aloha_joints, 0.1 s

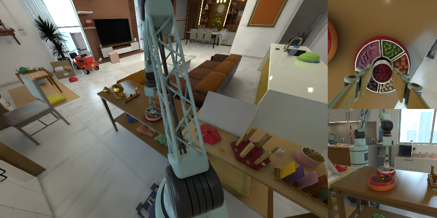R joints 39 42 108 0 31 121, 612 -463 117, 0 0 -100, -35 94 0, 53. Torso joints 157. Base. Camera 31 142 796, 46 -61 -64, -80 -60 0
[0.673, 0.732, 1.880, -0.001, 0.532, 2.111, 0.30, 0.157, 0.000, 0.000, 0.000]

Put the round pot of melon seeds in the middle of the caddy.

[0.673, 0.734, 1.881, -0.001, 0.526, 2.110, 0.25, 0.157, 0.000, 0.000, 0.000]
